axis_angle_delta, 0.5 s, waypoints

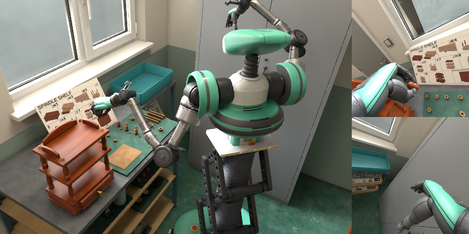R 556 -169 570, 0 0 -100, 100 0 0, 96, tips 15 -12 123, 21 106 124, 4 106 125, -13 107 122, -28 104 102. L 294 617 274, 26 23 -94, -32 -90 -31, 12, tips 15 -32 124, 24 -58 126, 6 -59 125, -10 -43 56, -22 -42 51. Base. Camera -981 619 1112, 79 -24 -57, -27 -96 3

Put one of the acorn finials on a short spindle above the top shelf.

right position: 0.0 0.0 0.0
left position: -9.1 14.0 10.6; rotation: 0.57 0.37 0.73 5.5; gripper: 0.0; thumb: 0.1 -0.8 -0.2; index: -0.1 0.5 -0.2; middle: 0.0 0.3 -0.1; ring: 0.0 0.0 0.0; little: 0.1 0.1 0.1
